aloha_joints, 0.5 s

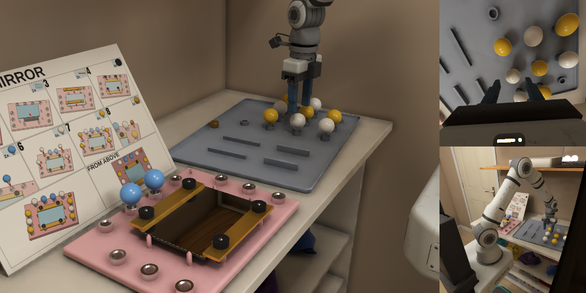R joints 21 33 108 0 39 -16, 535 -185 87, 0 0 -100, -9 -100 0, 54. Torso joints 510. Base. Camera 59 841 475, 52 -74 -41, -82 -58 0
[0.372, 0.574, 1.891, 0.002, 0.679, -0.284, 0.49, 0.510, 0.000, 0.000, 0.000]

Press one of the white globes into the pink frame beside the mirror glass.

[0.370, 0.591, 1.894, -0.002, 0.657, -0.278, 0.49, 0.510, 0.000, 0.000, 0.000]
